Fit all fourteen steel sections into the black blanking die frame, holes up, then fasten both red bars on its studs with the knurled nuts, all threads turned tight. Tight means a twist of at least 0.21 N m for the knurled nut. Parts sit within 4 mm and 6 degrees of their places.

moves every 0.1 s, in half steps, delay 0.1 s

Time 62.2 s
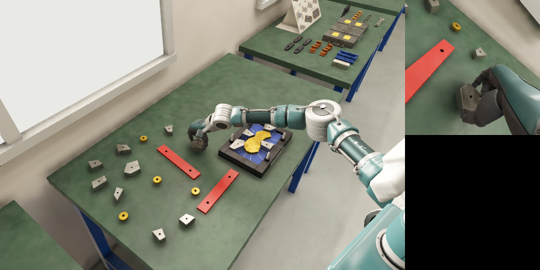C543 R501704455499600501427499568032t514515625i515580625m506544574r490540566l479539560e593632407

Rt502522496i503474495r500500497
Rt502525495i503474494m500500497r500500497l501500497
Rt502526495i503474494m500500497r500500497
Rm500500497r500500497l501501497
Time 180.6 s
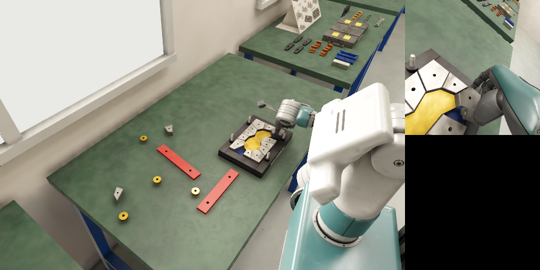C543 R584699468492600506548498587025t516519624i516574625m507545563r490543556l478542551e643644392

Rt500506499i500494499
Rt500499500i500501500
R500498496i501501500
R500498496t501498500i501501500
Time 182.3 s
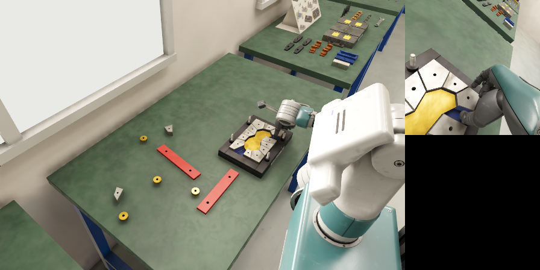C543 R584698468492600506549498587035t515512624i515581626m507544574r490540565l479539559e643643392

R472446502500496498500e489492521
R444456504498490498500e476494538
R418472505498486500500e461492555
R398488506498482498500e450484567
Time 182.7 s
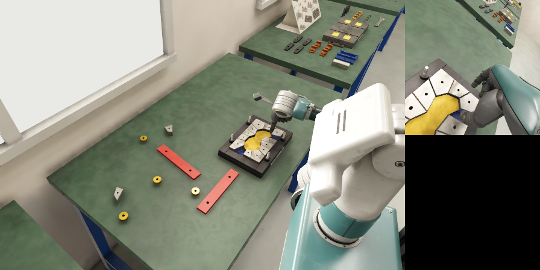C543 R577689468493600505544498590035t515512624i515582626m507544574r490540566l479539559e640642396

R390496509500482498500e439478574
R386498509500480498500e431474575
R386498507498480498500e426470571
R388498505498480498500e424464565
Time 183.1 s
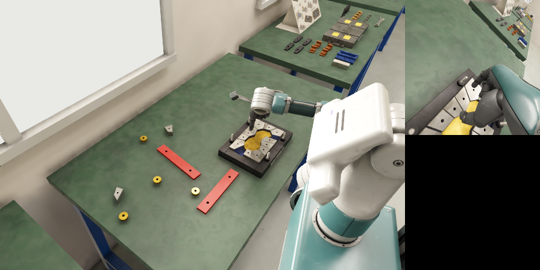C543 R554688470494600504532498595035t515512624i515582626m507544574r490540566l479539559e628638411

R388498505500480498500e420464559
R388498507500480498500
R388498507500480498500
R388498507500480498500
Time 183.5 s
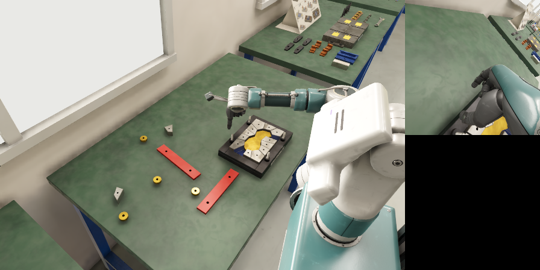C543 R531688472496600502518499598035t515512624i515582626m507544574r490540566l479539559e611630424

R390498505500480498500
R388496505500480500500
R390498505500480500500
R390498505500480498500
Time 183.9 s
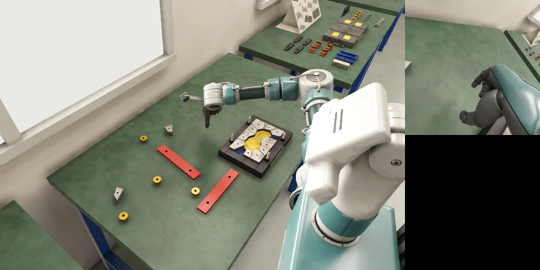C543 R507688474497600501504499600035t515512624i515582626m507544574r490540566l479539559e591621432

R390498505500480498500
R388498505500480498500
R392506507500482498500
R406520504500484500500
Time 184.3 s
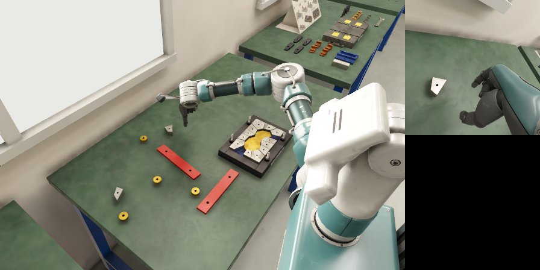C543 R484689475499600499489500599035t515512624i515582626m507544574r490540566l479539559e569618433

R424532503502486500500
R454532501502490500500e445512489
R478522499
R494508500
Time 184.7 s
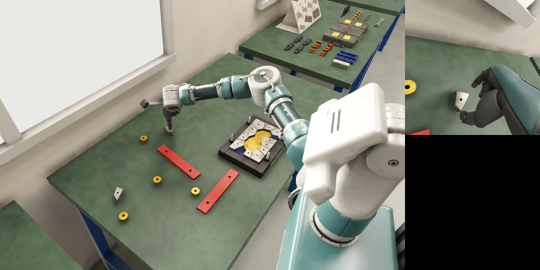C543 R470695476500600499481501598035t515512624i515582626m507544574r490540566l479539559e553619431

R500502498
hold
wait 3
R504498498
R506496498
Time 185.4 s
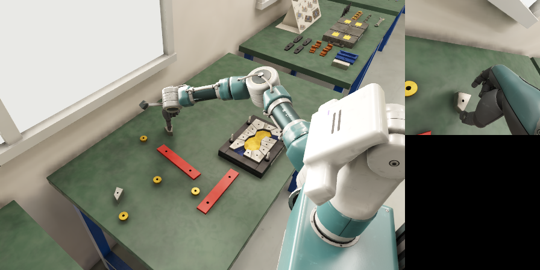C543 R469696477500600500481500598035t515512624i515582626m507544574r490540566l479539559e551620431

hold
hold
hold
R500508496500498500500
R500518496
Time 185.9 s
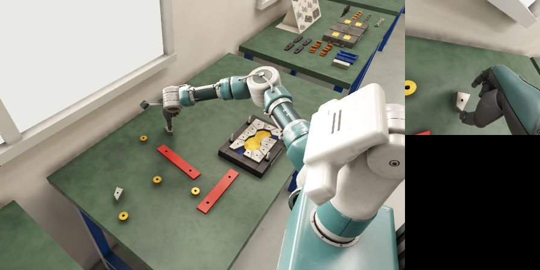C543 R470695477500600500481500598035t515512624i515582626m507544574r490540566l479539559e552620431

R500530496
R500534498
R502532498
R502522498
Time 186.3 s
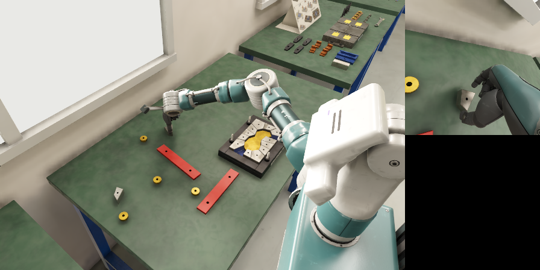C543 R469701476500600500480500598035t515512624i515582626m507544574r490540566l479539559e550622431

R502512496
hold
hold
Rt500503500i500497500
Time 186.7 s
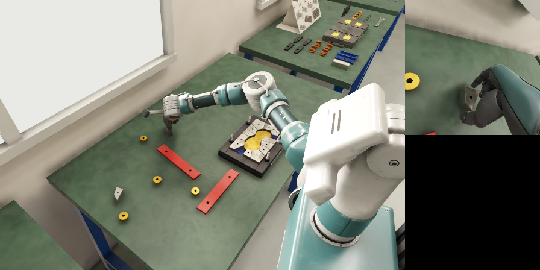C543 R470705476500600500480500598035t515512624i515582626m507544574r490540566l479539559e549624430

Rt500505500i500495500
Ri500495500
Rt499504500i500495500
Rt499504500i500495500
Rt500504500i500494500
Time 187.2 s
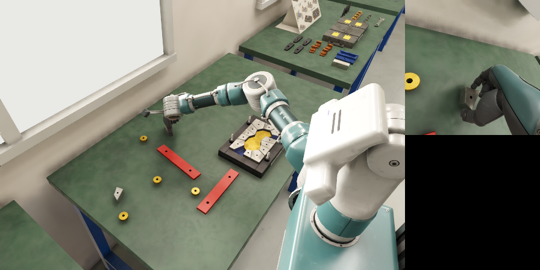C543 R470705476500600500480500598028t515517625i515576626m507544574r490540566l479539559e550624430

Rt500504500i500499500
Rt500504500
Ri501494499
Rt501508498i502487498m500500497r500500498l500500498
Ri501488498r500500497
Rt501510498i501488498m500500497r500500497l501500497
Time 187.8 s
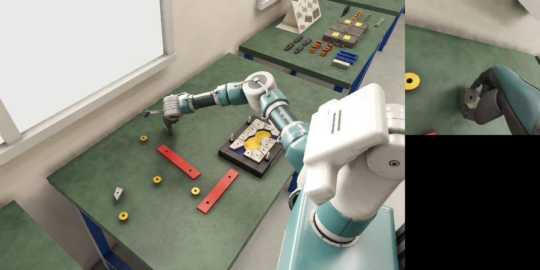C543 R470705477500600500480500598022t515521625i515572626m507544573r490540565l479539559e550624430

Rt501511498m500500497r500500497
Rm500500497r500500497l501501498
Rt501512498m500500497r500500497l500500498
R502496498i501488498m500500497r500500497l500500498
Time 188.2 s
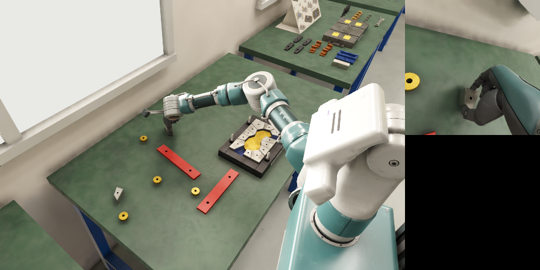C543 R470705477500600500480500598022t515521624i515571626m507544568r490540561l479540555e550624430

R502488498t501513498i501488497m500500497l500500498
R504474496i501487497m500500497r500501498l500501498
R510452493500494500500t501514497i502486497l500501498e522480505
R519434489500484500500t501516497i502485497m500501498r499501498e541472509
